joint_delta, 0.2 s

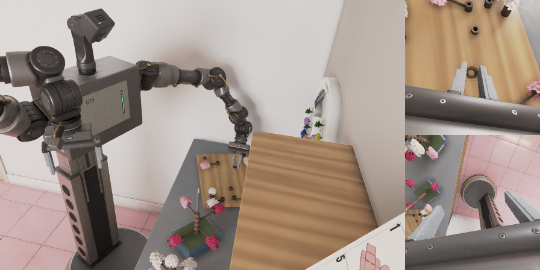R joints 154 41 -118 130 -74 47 -149, 362 -282 540, 0 0 -100, -60 -80 0, 110. L joints 62 70 -118 67 -11 47 -143, 420 539 66, 24 -63 -74, -94 -35 -1, 21. Torso joints 831. Base. Camera 1014 -626 1086, -48 69 -54, 80 60 5

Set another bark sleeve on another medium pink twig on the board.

R500500499499500499499500 L487549472528504523441495 B500500500
